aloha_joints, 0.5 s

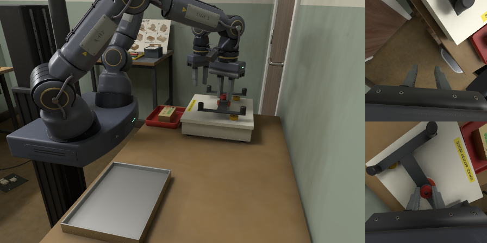R joints -37 54 -10 64 -9 74 149, 530 49 964, 0 0 -100, -90 44 0, 25. L joints 10 16 11 109 -27 58 -30, 411 259 943, 0 0 -100, -71 -70 0, 38. Torso joints 481. Base. Camera 572 -795 1254, -20 88 -43, 97 22 1
[0.180, 0.281, 0.190, 1.904, -0.478, 1.014, -0.528, 0.34, -0.643, 0.935, -0.181, 1.111, -0.162, 1.284, 2.608, 0.23, 0.481, 0.000, 0.000, 0.000]

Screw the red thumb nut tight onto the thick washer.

[0.181, 0.281, 0.190, 1.904, -0.478, 1.014, -0.528, 0.34, -0.678, 0.941, -0.253, 1.111, -0.103, 1.281, 2.885, 0.33, 0.481, 0.000, 0.000, 0.000]
